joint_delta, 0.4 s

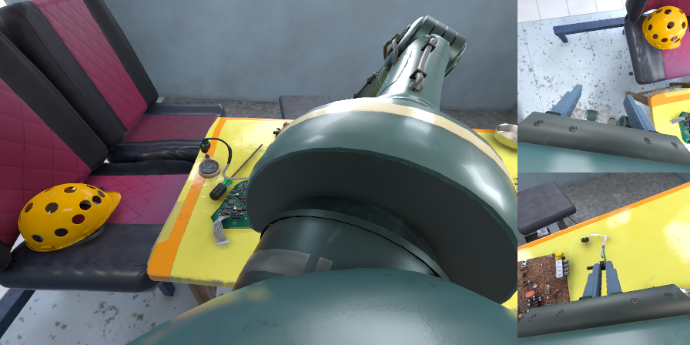R joints 31 102 -100 63 61 -21 94, 78 -882 687, -10 -70 -71, -98 -6 19, 10. L joints 113 45 -94 124 89 -87 79, 418 143 917, 35 1 -93, 0 -100 -1, 76. Torso joints 237. Base. Head -62 44. Camera 68 -72 1169, 34 -63 -70, -88 -47 0

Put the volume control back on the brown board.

R533589558563568443365490 L501500501499501500499500 E500500
